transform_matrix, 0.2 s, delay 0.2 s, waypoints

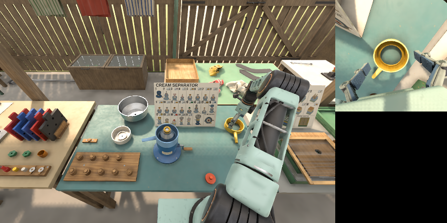R 579 -320 50, 0 0 -100, 67 -74 0, 138. Base. Camera 0 135 766, 69 0 -73, 0 -100 0
matrix: 0.742 0.670 -0.003 0.579 0.670 -0.742 -0.002 -0.320 -0.004 0.000 -1.000 0.050; gripper: 0.138
base: 0.000 0.000 0.000

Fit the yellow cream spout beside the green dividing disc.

matrix: 0.733 0.680 -0.002 0.579 0.680 -0.733 -0.003 -0.320 -0.003 0.000 -1.000 0.035
